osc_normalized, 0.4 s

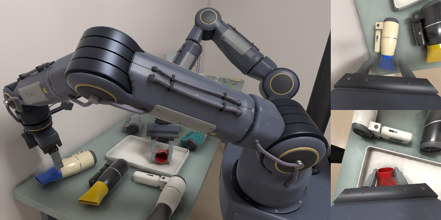R 388 28 33, -14 34 -93, 93 36 -1, 48. L 641 258 92, 10 -24 -97, -94 30 -17, 74. Base. Camera 120 627 479, 37 -85 -38, -91 -41 4

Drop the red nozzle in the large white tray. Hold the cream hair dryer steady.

[0.000, 0.001, -0.046, -0.001, 0.006, 0.001, -0.34, 0.009, 0.076, -0.030, 0.012, -0.005, -0.029, -0.34, 0.000, 0.000, 0.000]
